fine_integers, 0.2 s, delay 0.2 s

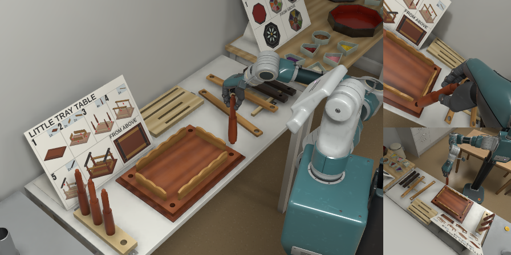R 388 -451 267, 0 1 -100, 94 -35 0, 12, tips 15 33 125, 20 61 126, 3 60 126, -10 40 66, -21 39 60. Base. Camera 66 808 1308, 26 -70 -66, -94 -35 1
38825,-45057,26731,-25711,-17930,-99,1235,1494,3298,12464,2018,6057,12619,344,6009,12599,-987,4018,6636,-2133,3910,5973,0,0,0

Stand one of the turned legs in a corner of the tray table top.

38328,-46283,26624,-25738,-17929,-59,0,1463,4205,12227,1975,5662,12533,361,5450,12363,-990,4019,6648,-2109,3912,5978,0,0,2
